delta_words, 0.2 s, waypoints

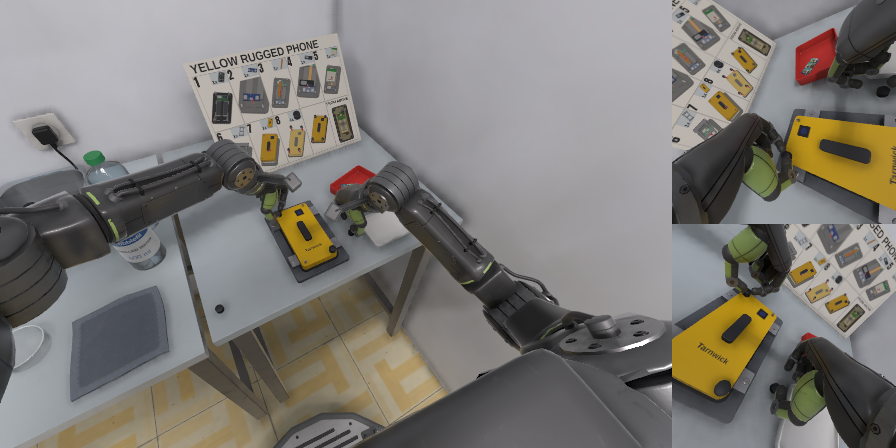R 31 517 444, 1 100 0, -48 0 88, 13, tips 17 27 106, 17 67 108, 6 43 74, -10 41 66, -21 40 59. L -137 504 468, -3 100 -8, -27 -9 -96, 3, tips 19 -33 107, 18 -58 109, 7 -45 63, -10 -43 56, -22 -42 51. Base. Head -23 49. Camera 536, 0 76 65, 100 0 0

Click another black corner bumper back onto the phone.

R right 0 close 1t500500501m500500500l500500499 L up 3 tipaway 0 close 3t501482488i504518487m500500499r500500499l500500500 B500500500
